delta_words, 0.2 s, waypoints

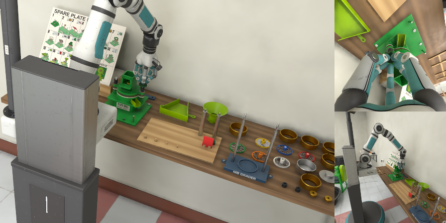R 14 941 1746, -6 100 2, -93 -6 36, 15, tips 0 -15 146, 15 -5 147, 10 13 146, -9 13 147, -15 -5 147. Base. Camera 1119, 7 53 84, 99 -13 0

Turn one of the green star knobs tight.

R down 2 tipaway 1 ccw 30 tipright 2 close 1t500500500i500501500m499499500r500499499l500499500 B500500499
